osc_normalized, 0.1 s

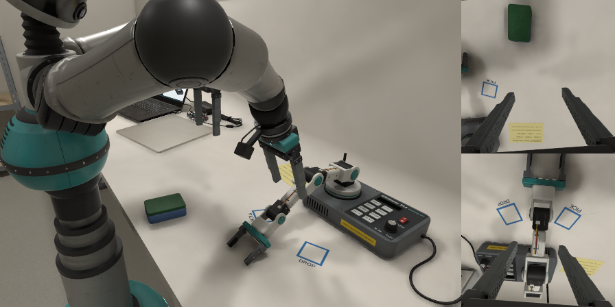R 384 -307 884, 34 0 -94, 0 100 0, 69. L 337 -40 945, 0 0 -100, 0 100 0, 80. Camera -42 -728 1237, 50 75 -43, 84 -55 0

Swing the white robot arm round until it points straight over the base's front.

[-0.051, 0.000, 0.138, 0.002, -0.006, 0.000, -0.99, 0.000, 0.000, 0.000, 0.000, 0.000, 0.000, -1.00]
